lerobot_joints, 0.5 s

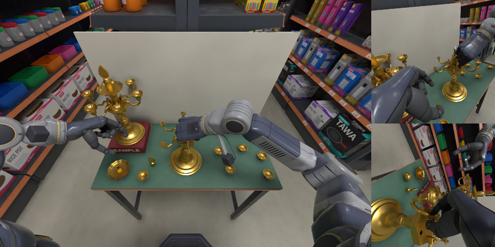R joints 37 63 -73 113 65 -68 -41, 451 -3 234, 52 6 -85, -12 99 -1, 1, tips 15 35 124, 16 56 125, 6 45 63, -10 42 56, -22 42 51. L joints 90 64 -70 117 104 -71 5, 386 212 292, -6 -52 -85, -90 40 -18, 32, tips 15 -14 124, 15 -79 125, 6 -43 74, -10 -40 66, -21 -39 59. Torso joints 591. Base. Head 0 47. Camera 113 1 673, 68 0 -73, 0 -100 0
{"right_j1.pos": 36.6, "right_j2.pos": 62.8, "right_j3.pos": -73.0, "right_j4.pos": 112.5, "right_j5.pos": 65.2, "right_j6.pos": -68.0, "right_j7.pos": -40.9, "right_grip.pos": 1, "right_thumb_x.pos": 15.0, "right_thumb_y.pos": 35.0, "right_thumb_z.pos": 124.0, "right_index_x.pos": 16.0, "right_index_y.pos": 56.4, "right_index_z.pos": 125.4, "right_middle_x.pos": 6.4, "right_middle_y.pos": 45.0, "right_middle_z.pos": 62.5, "right_ring_x.pos": -10.4, "right_ring_y.pos": 42.0, "right_ring_z.pos": 56.2, "right_little_x.pos": -21.8, "right_little_y.pos": 41.6, "right_little_z.pos": 50.8, "left_j1.pos": 90.4, "left_j2.pos": 64.0, "left_j3.pos": -70.2, "left_j4.pos": 117.5, "left_j5.pos": 103.5, "left_j6.pos": -71.1, "left_j7.pos": 4.7, "left_grip.pos": 33, "left_thumb_x.pos": 14.6, "left_thumb_y.pos": -14.4, "left_thumb_z.pos": 124.4, "left_index_x.pos": 14.9, "left_index_y.pos": -78.9, "left_index_z.pos": 125.4, "left_middle_x.pos": 6.0, "left_middle_y.pos": -43.5, "left_middle_z.pos": 74.3, "left_ring_x.pos": -9.7, "left_ring_y.pos": -40.3, "left_ring_z.pos": 65.8, "left_little_x.pos": -21.4, "left_little_y.pos": -39.0, "left_little_z.pos": 59.4, "t1.pos": 591.5, "forward.pos": 0.0, "left.pos": 0.0, "turn_left.pos": 0.0, "pan.pos": -0.1, "tilt.pos": 46.9}

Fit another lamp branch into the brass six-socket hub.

{"right_j1.pos": 37.0, "right_j2.pos": 61.8, "right_j3.pos": -73.9, "right_j4.pos": 112.4, "right_j5.pos": 64.3, "right_j6.pos": -67.5, "right_j7.pos": -41.5, "right_grip.pos": 0, "right_thumb_x.pos": 19.2, "right_thumb_y.pos": 65.4, "right_thumb_z.pos": 110.3, "right_index_x.pos": 22.3, "right_index_y.pos": 27.7, "right_index_z.pos": 110.6, "right_middle_x.pos": 6.4, "right_middle_y.pos": 44.9, "right_middle_z.pos": 62.3, "right_ring_x.pos": -10.5, "right_ring_y.pos": 41.9, "right_ring_z.pos": 55.9, "right_little_x.pos": -21.4, "right_little_y.pos": 41.6, "right_little_z.pos": 50.6, "left_j1.pos": 90.4, "left_j2.pos": 64.0, "left_j3.pos": -70.2, "left_j4.pos": 117.5, "left_j5.pos": 103.5, "left_j6.pos": -71.1, "left_j7.pos": 4.7, "left_grip.pos": 33, "left_thumb_x.pos": 14.7, "left_thumb_y.pos": -14.4, "left_thumb_z.pos": 124.4, "left_index_x.pos": 14.9, "left_index_y.pos": -78.7, "left_index_z.pos": 125.4, "left_middle_x.pos": 6.0, "left_middle_y.pos": -43.5, "left_middle_z.pos": 74.4, "left_ring_x.pos": -9.7, "left_ring_y.pos": -40.2, "left_ring_z.pos": 65.9, "left_little_x.pos": -21.3, "left_little_y.pos": -39.1, "left_little_z.pos": 58.8, "t1.pos": 591.5, "forward.pos": 0.0, "left.pos": 0.0, "turn_left.pos": 0.0, "pan.pos": -0.1, "tilt.pos": 46.9}
